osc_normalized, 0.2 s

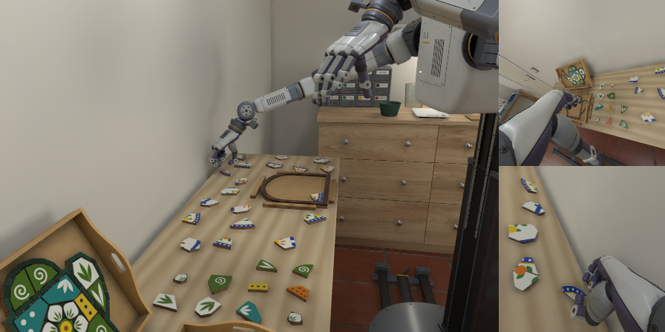R 719 -329 832, -1 0 -100, 92 39 -1, 15, tips 17 26 107, 17 68 107, 6 43 74, -10 40 66, -21 39 60. L 460 341 1202, 0 0 -100, -92 -39 0, 96, tips 15 12 123, 21 -106 124, 4 -106 125, -13 -107 122, -28 -104 102. Base. Camera 668 1121 1338, -3 -94 -33, -100 4 -3

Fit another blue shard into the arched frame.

[-0.001, 0.000, 0.002, 0.000, 0.000, 0.000, 0.69, 0.000, 0.000, 0.000, 0.000, 0.000, 0.000, 0.000, 0.000, 0.000, 0.000, 0.000, 0.000, 0.000, 0.000, 0.000, 0.000, 0.000, 0.000, 0.000, 0.000, 0.000, -1.00, 0.000, 0.000, 0.000, 0.000, 0.000, 0.000, 0.000, 0.000, 0.000, 0.000, 0.000, 0.000, 0.000, 0.000, 0.000, 0.000, 0.000, 0.000]
